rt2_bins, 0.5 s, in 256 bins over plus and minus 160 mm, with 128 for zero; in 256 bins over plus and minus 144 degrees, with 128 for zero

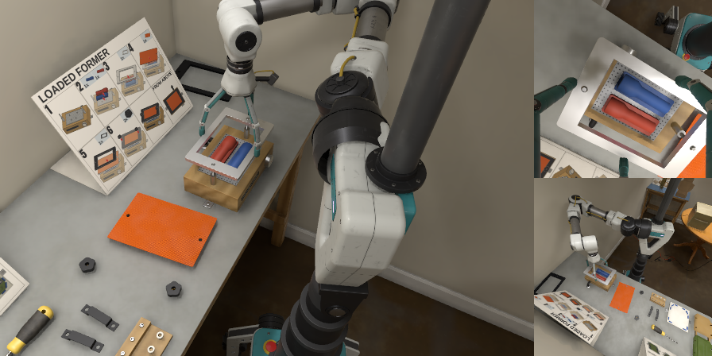R 256 -406 133, -1 0 -100, 34 94 0, 164, tips 0 -83 201, 78 47 200, -79 47 200. Base. Camera 186 442 930, -2 -66 -75, -99 -7 9

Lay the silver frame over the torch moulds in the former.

0 128 128 119 128 128 128 37 128 127 127 128 128 128 129 128 127 128 128 128
